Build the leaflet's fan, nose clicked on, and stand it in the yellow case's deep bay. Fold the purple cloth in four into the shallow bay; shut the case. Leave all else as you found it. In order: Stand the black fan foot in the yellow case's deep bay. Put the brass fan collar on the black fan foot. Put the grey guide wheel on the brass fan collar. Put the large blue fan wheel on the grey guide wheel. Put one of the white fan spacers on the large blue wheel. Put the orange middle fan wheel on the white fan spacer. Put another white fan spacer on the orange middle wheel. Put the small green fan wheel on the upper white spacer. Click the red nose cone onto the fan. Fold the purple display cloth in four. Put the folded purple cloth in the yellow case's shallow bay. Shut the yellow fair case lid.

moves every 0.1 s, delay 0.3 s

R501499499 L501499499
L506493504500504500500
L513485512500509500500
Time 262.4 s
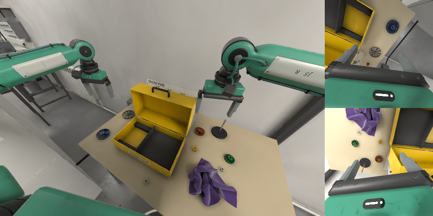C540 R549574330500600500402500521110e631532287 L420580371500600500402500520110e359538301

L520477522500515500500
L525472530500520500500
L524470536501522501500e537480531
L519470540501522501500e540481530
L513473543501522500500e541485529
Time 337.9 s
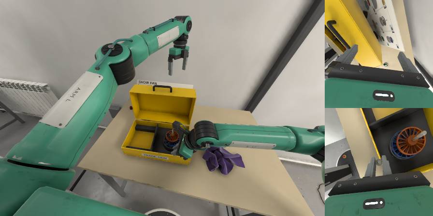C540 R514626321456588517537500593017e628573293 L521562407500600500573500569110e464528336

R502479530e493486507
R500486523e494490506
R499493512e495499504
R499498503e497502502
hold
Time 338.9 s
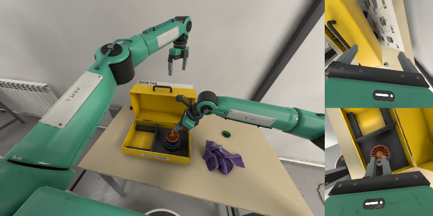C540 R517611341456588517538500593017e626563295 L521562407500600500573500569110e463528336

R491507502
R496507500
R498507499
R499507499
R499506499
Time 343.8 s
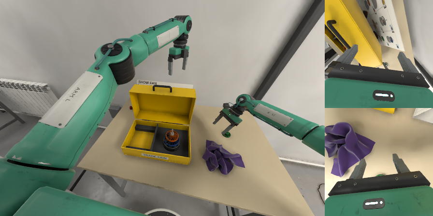C540 R592639363455588486470499595073e639576280 L521562407500600500573500569110e463527336

R514505502501497499500
R503501500
R499499499500500499500
hold
R499500499
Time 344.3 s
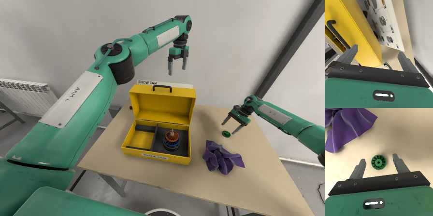C540 R608645365456588482461499592073e636578283 L521562407500600500573500569110e463527336

R502508498
R504517497
R503522497
R501522498500500500500
R499517498
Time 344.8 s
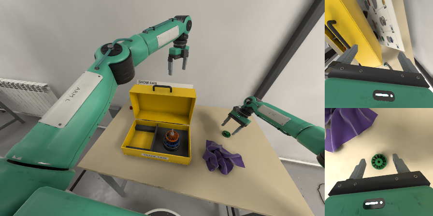C540 R609647365457588482461500592073e636579283 L521562407500600500573500569110e463527336

R499511499
R499505499
hold
R499500499500500500460
R499500499500500500460 L498500498
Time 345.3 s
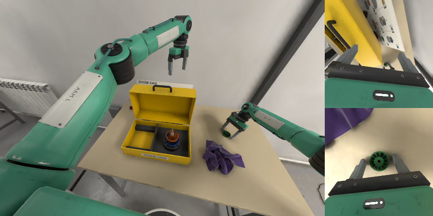C540 R610657364457588482461500592073e634584283 L521562407500600500573500569110e463527336

R499500499500500500460
R498500499500500500460
R498500499500500500490
R498500499500500500490
R499500499500500500490
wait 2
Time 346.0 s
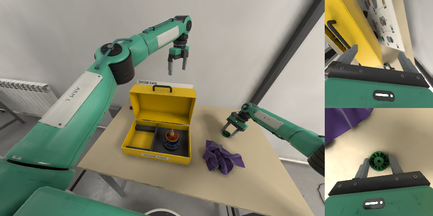C540 R610657365457588481461500592053e633584284 L521562407500600500573500569110e463527336

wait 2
R498486499
R495473498
R483465496500502499500
R469466494500504500500e507485496
R458471492500504500500
R452476491500504500500
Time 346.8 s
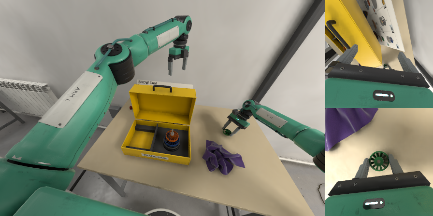C540 R608650364457588482462500592053e635582283 L521562407500600500573500569110e463527336

R451480489500505500500
R451480488500505501500
R451481486500505501500
R451481484500505500500
R452480482500504500500
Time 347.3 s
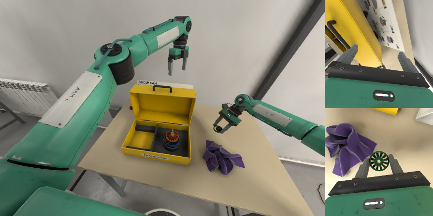C540 R585637360456589486470500595053e639576280 L521562407500600500573500569110e463528336

R453479481500504500500e496492507
R454478480500504500500e495491508
R455477480500503500500e493492510
R455475483500503501500e490490514
R454476486500504501500e485492518
